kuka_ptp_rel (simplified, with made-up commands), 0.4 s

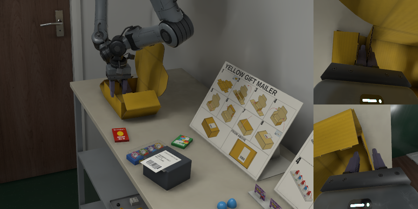R joints 27 20 -107 99 -48 -63 68, 78 -31 100, 0 3 -100, -99 10 1, 39. L joints 23 31 -120 86 31 -56 -90, 186 149 24, 42 0 -91, 0 -100 0, 6. Torso joints 745. Base. Camera -462 -1616 863, 37 82 -44, 92 -40 4

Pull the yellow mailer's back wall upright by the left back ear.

R: PTP_REL {A1 2.14, A2 9.41, A3 -2.74, A4 8.94, A5 12.44, A6 3.00, A7 4.22}
R: GRIP(50.4)
L: PTP_REL {A1 -0.06, A2 -0.10, A3 0.08, A4 -0.23, A5 -0.12, A6 0.11, A7 0.10}
L: GRIP(4.6)
SET_torso({t1 0.9})
